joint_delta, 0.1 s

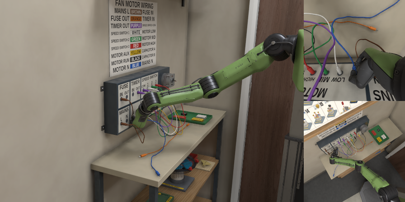R joints 20 50 52 -76 -81, 340 -755 157, -39 -91 -14, 21 5 -98, 1, tips 21 35 106, 19 56 107, 7 45 63, -10 42 56. Torso joints 846. Base. Camera 1445 285 647, -74 -62 -25, -65 76 2

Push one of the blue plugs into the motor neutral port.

R497501503495498499t500521487i504482487m500500500r500500500 B500500500
